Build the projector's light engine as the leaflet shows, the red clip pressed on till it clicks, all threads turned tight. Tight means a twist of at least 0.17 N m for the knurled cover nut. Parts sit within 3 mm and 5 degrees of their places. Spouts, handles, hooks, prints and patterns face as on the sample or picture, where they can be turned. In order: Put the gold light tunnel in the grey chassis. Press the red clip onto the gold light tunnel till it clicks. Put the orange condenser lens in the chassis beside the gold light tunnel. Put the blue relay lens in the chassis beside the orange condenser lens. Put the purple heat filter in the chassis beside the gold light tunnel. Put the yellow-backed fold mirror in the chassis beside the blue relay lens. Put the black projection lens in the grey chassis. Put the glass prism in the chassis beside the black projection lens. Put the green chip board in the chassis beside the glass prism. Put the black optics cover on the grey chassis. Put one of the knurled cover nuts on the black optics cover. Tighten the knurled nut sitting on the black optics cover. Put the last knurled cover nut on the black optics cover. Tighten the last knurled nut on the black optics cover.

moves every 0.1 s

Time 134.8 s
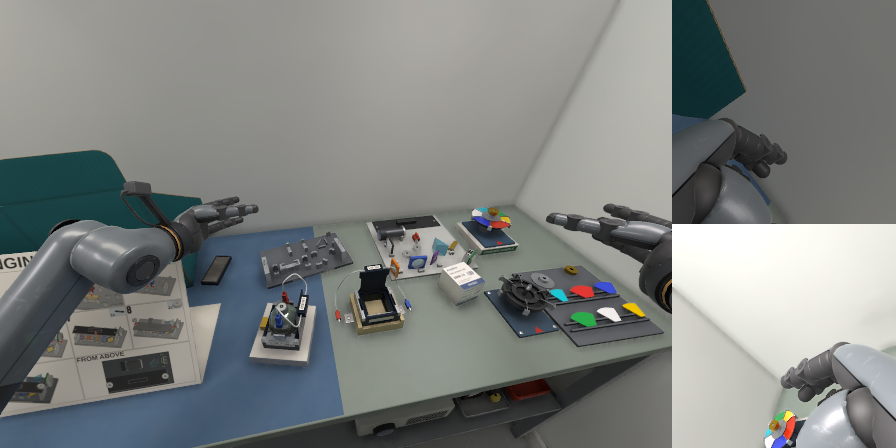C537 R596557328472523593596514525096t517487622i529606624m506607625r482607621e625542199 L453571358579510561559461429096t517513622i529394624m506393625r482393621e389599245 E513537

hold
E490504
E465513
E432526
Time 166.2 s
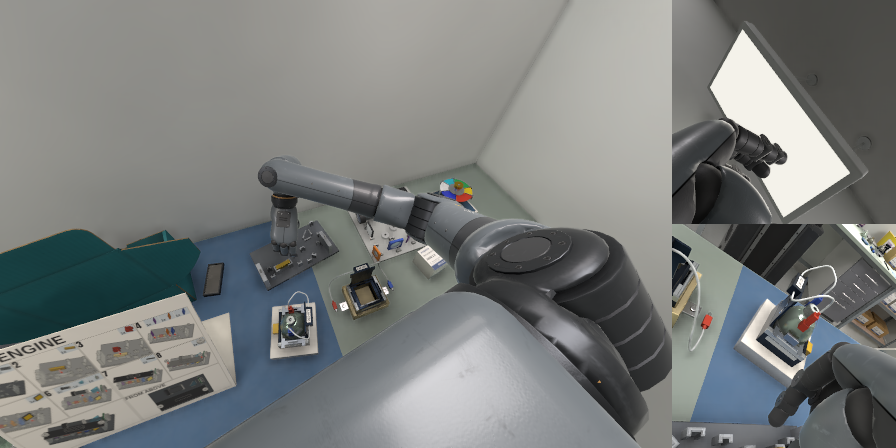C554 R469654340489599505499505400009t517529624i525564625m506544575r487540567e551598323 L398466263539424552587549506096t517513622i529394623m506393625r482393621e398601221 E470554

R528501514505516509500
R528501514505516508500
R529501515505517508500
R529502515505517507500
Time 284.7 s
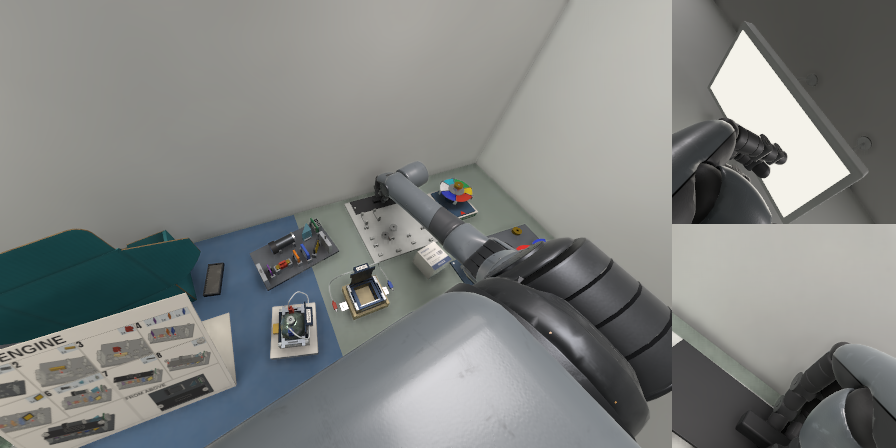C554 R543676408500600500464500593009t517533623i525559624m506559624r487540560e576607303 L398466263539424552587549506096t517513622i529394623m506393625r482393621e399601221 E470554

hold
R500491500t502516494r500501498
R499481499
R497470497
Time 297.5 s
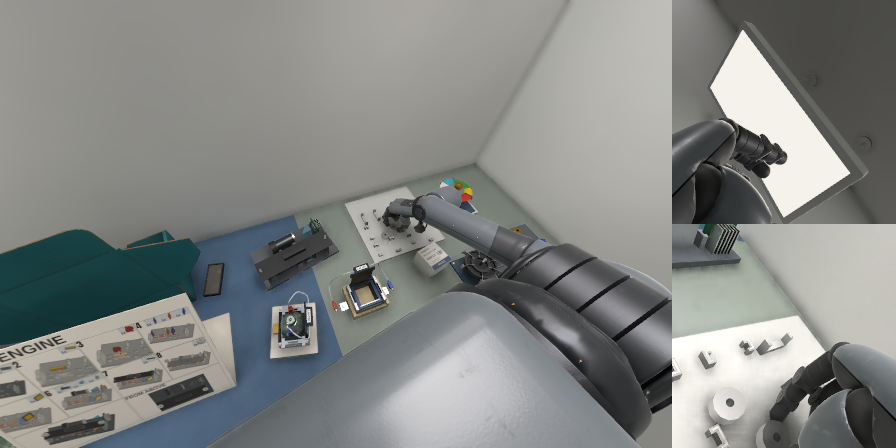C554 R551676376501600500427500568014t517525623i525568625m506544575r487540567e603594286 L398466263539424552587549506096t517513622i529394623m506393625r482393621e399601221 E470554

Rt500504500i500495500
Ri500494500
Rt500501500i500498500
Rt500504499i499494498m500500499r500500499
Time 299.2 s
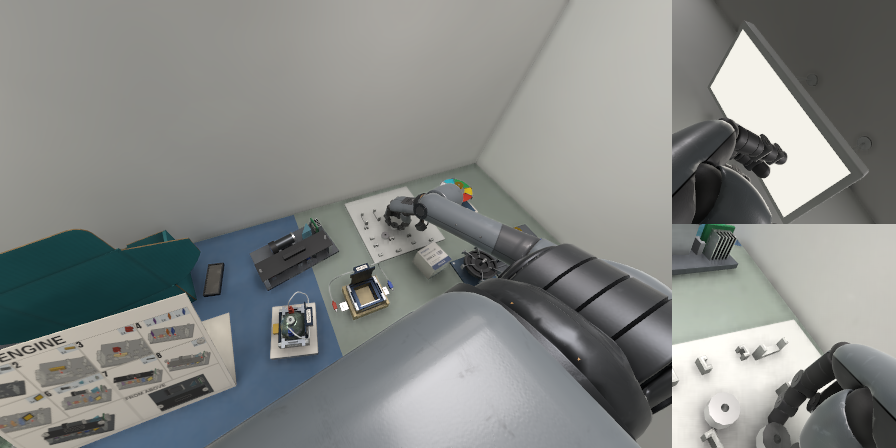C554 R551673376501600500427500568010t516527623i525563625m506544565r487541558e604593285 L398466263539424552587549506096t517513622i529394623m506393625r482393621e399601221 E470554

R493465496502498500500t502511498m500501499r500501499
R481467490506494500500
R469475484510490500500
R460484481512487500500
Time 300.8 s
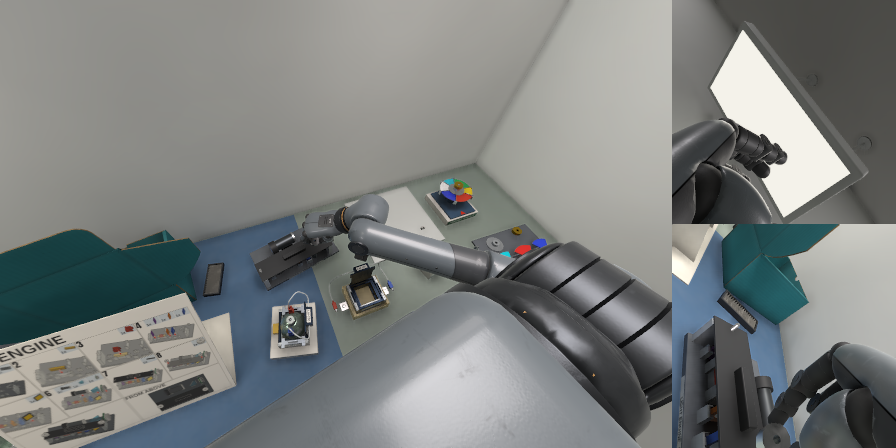C554 R483651344481595525402480502010t516527624i525563625m506545564r487542557e593603291 L398466263539424552587549506096t517513622i529394623m506393625r482393621e398601221 E470554

R453493481493487495500
R453494481493487493500
R453494481492487492500
R453495481492487491500
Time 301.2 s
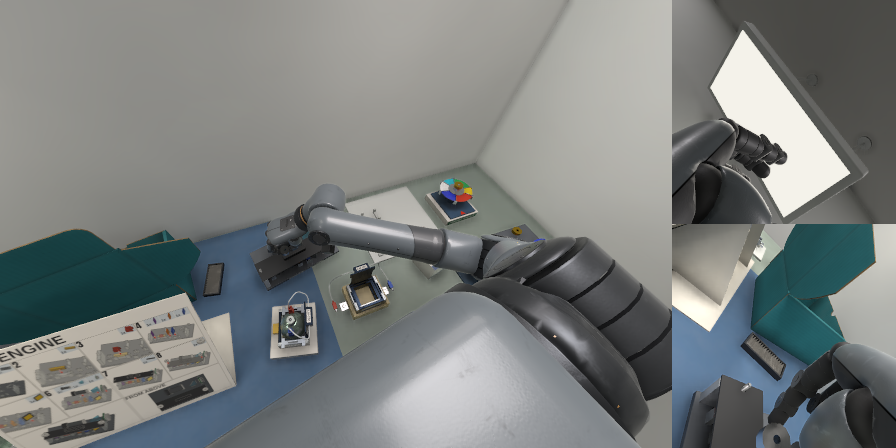C554 R465649336487598513402488486010t516527624i525563625m506545564r487542557e575605307 L398466263539424552587549506096t517513622i529394623m506393625r482393621e398601221 E470554

R455497482493487491500t503511497i499490497r500501500e447501526
R463504486494489492500
R474511489495492494500
R487514494497496497500
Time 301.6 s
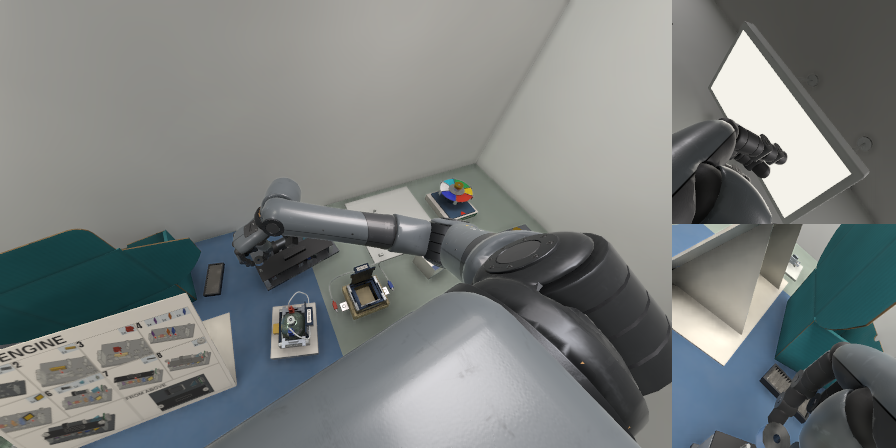C554 R447651328500600501405500468010t517528623i525563625m506545564r486543557e556605316 L398467263539424552587549506096t517513622i529394623m506393625r482393621e399601221 E470554

R496514498499499499500
R501509500
hold
hold
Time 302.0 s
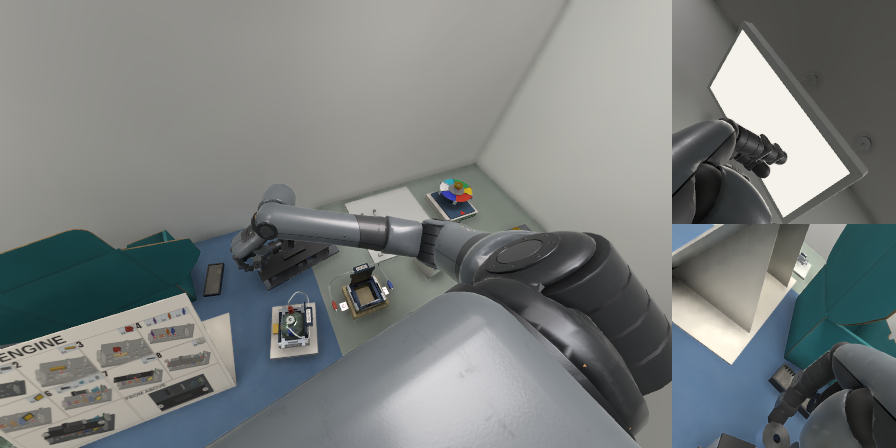C554 R446655328501600500406501467010t517528623i525563625m506545564r486543557e553605315 L398466263539424552587549506096t517513622i529394623m506393625r482393621e398601221 E470554

hold
hold
R500501500
R500503500
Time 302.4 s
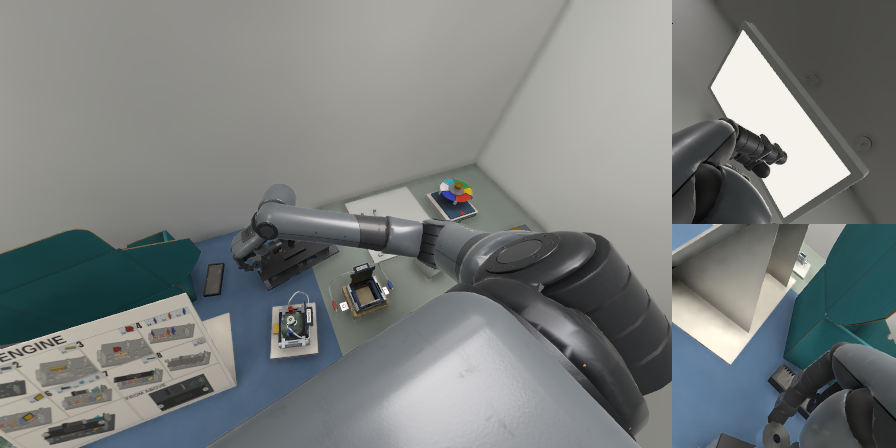C554 R446655328500600500406500467010t517528623i525563625m506545564r486543557e554605315 L398467263539424552587549506096t517513622i529394623m506393625r482393621e399601221 E470554

R500503500500500501500
R500503500
R500504500
R500506500
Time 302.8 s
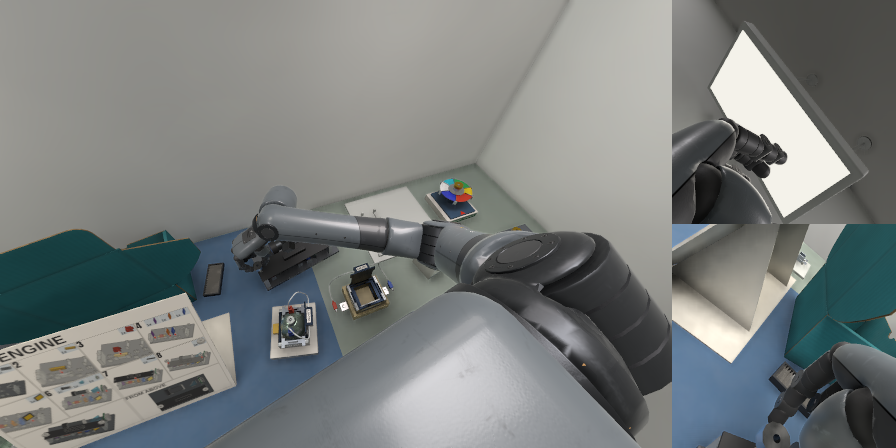C554 R446657328500600500406500467010t517528623i525563625m506545564r486543557e553606315 L398466263539424552587549506096t517513622i529394623m506393625r482393621e399601221 E470554

R501506500
R501505500
R500505500
R500506500
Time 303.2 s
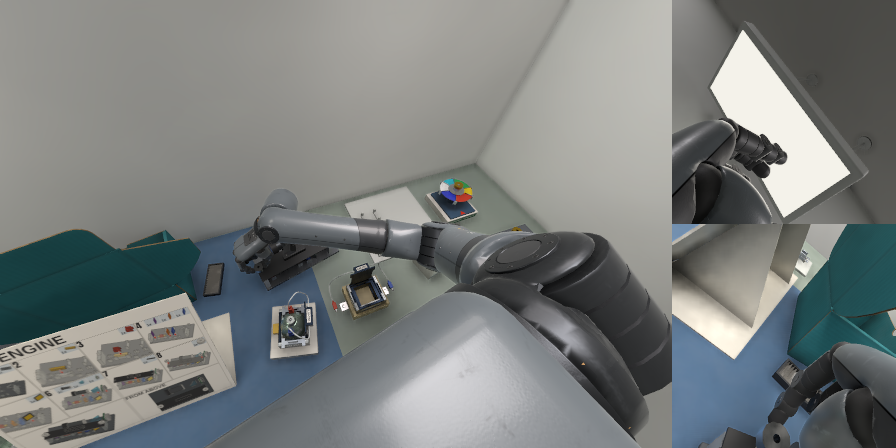C554 R446659328500600500406500467010t517528623i525563625m506545564r486543557e553606314 L398466263539424552587549506096t517513622i529394623m506393625r482393621e399601221 E470554

R500506500
R500505500
R500505500
R500505500
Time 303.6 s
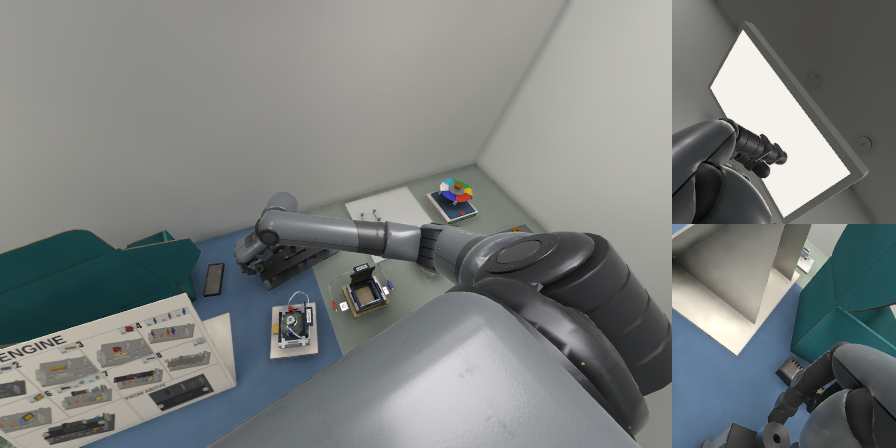C554 R446662328500600500406500467010t517528623i525563625m506545564r486543557e553607314 L398466263539424552587549506096t517513622i529394623m506393625r482393621e399601221 E470554

R500505500
R500506500
R500499500
R500499500
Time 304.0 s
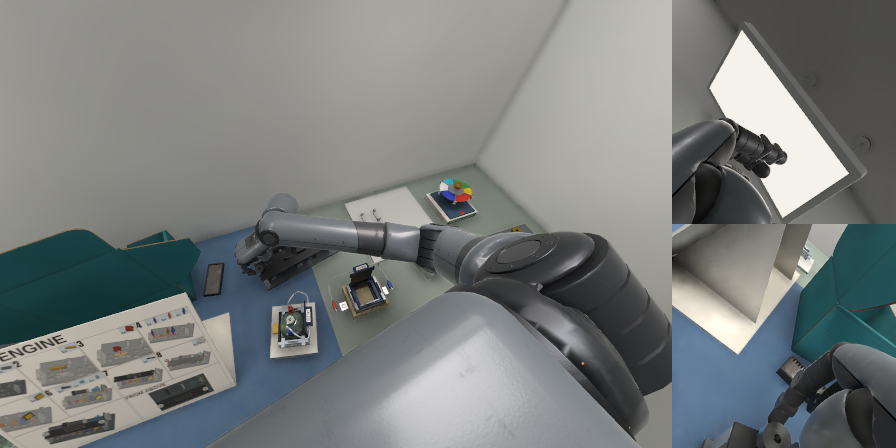C554 R446662328499600500406499467010t517527623i525563625m506545564r486543557e553607314 L398466263539424552587549506096t517513622i529394623m506393625r482393621e398601221 E470554

hold
hold
hold
hold
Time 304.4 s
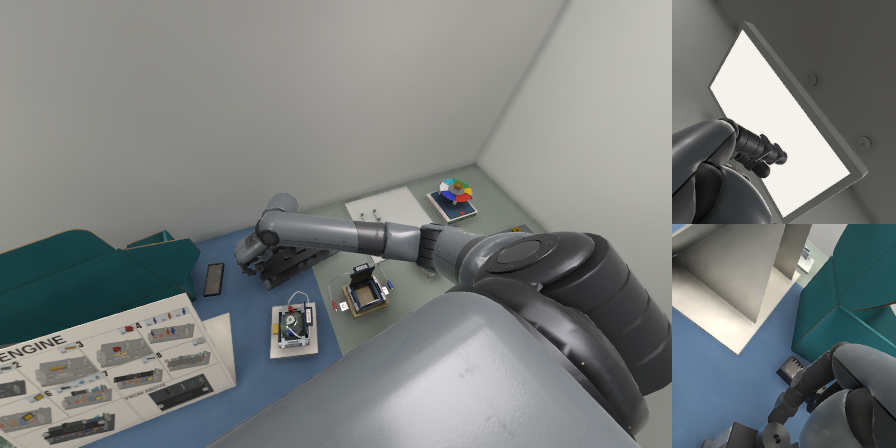C554 R446662328500600500406500467010t517527623i525563625m506545564r486543557e553607314 L398466263539424552587549506096t517513622i529394623m506393625r482393621e398601221 E470554

Rt501506499i499495499
Rt501500500i500500501
Rt500499500i500501500
Rt500498500i500502500
Rt500498500i500502499
Rt500497500i500503500
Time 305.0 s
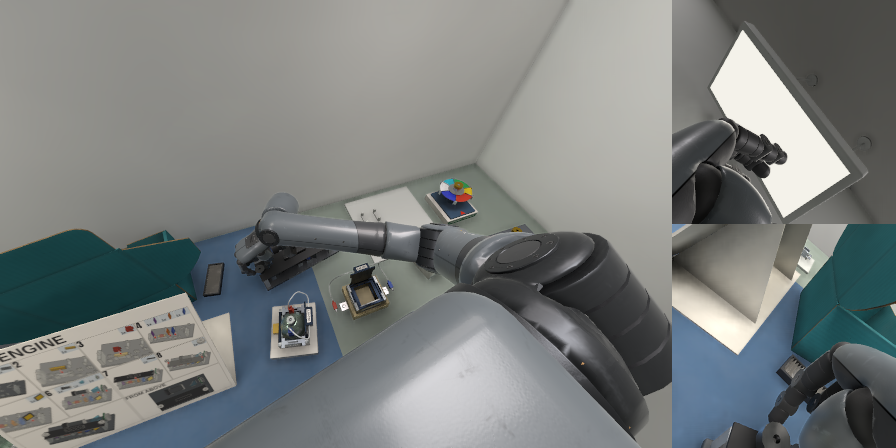C554 R446662328500600500406500467014t517525623i525565625m506545564r486543557e553607314 L398466263539424552587549506096t517513622i529394623m506393625r482393621e399601221 E470554

hold
Rt500499500i500503500m500499503r500499503
Rm500500506r500499505
Rt500501500i500502500m500500506r500499505
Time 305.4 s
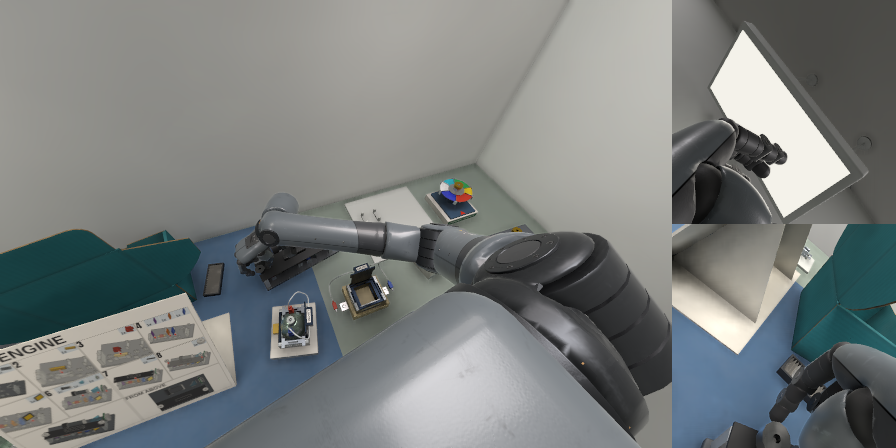C554 R446662328500600500406500467017t517523623i525568625m506544565r487542558e553607314 L398466263539424552587549506096t517513622i529394623m506393625r482393621e399601221 E470554

R500499501m500500506r500499505
R501499503m500500505r500499505
R503499505m500499504r500499504
R503500506m500500503
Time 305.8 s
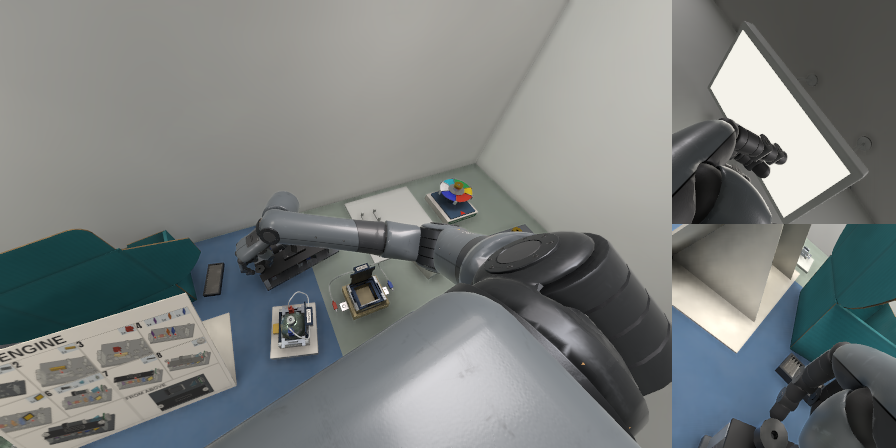C554 R447662329500600500406500467017t517524623i526569625m506544573r487541565e553607314 L398466263539424552587549506096t517513622i529394623m506393625r482393621e399601221 E470554

R502500506
R502499506m500500501r500500501
R503499506i500498499
R503500506
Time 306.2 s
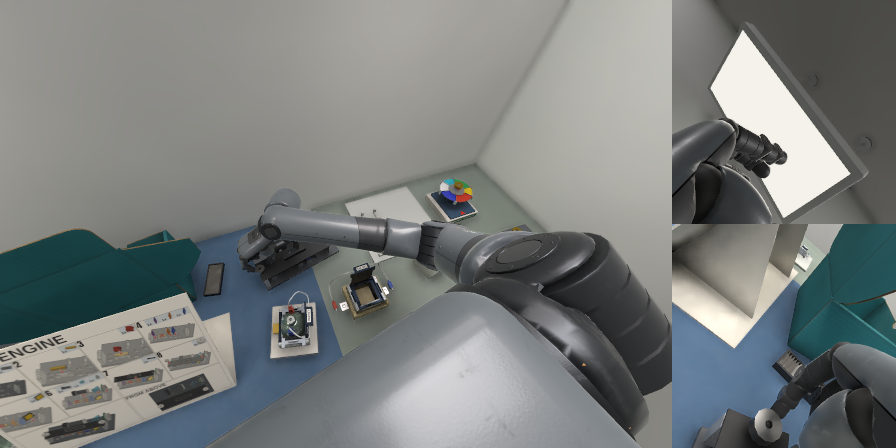C554 R447662331500600500406500467018t517524623i526572626m506544575r487541567e554606315 L398467263539424552587549506096t517513622i529394623m506393625r482393621e399601221 E470554

R503500506i500496499
R504500506i500495499
R505500506
R505500506i500493499
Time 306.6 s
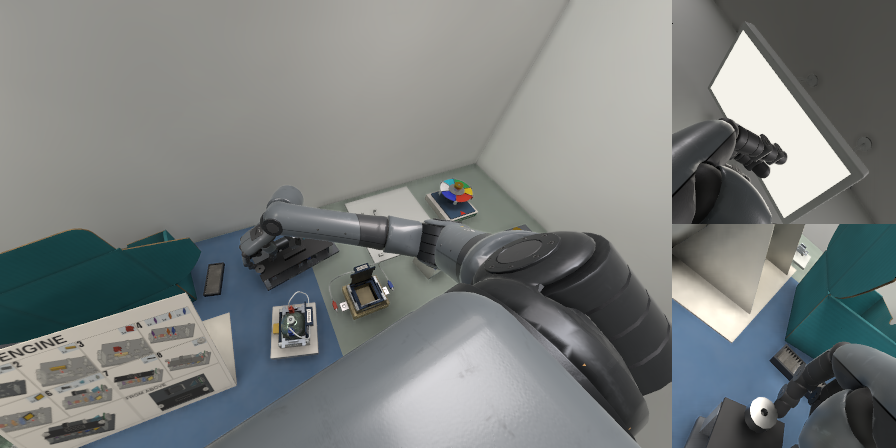C554 R448662334499600500406500467018t517524623i526573625m506544575r487541567e554605315 L398467263539424552587549506096t517513622i529394623m506393625r482393621e399601221 E470554

R505500504
R506500502i499492499
R507500501
R507500500
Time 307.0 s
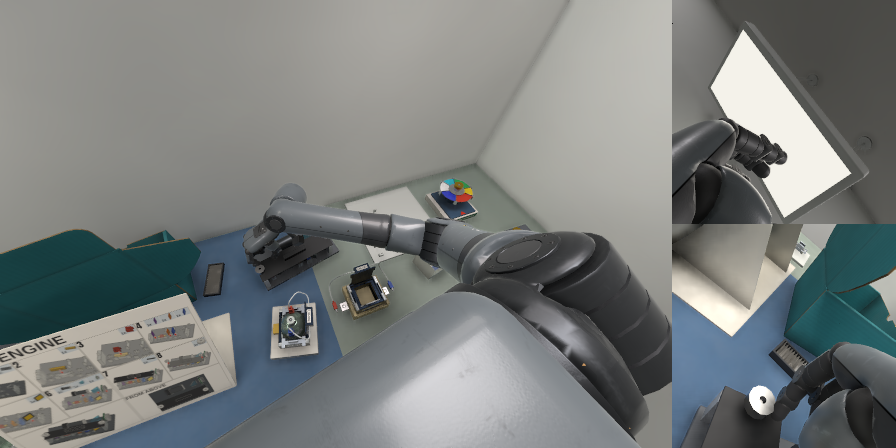C554 R450662335499600500406500467017t517524623i526570625m506544575r487541567e555605315 L398467263539424552587549506096t517513622i529394623m506393625r482393621e399601221 E470554

R507500499i500495499
R507501498i500497499
R506501496
R505500495i500501500
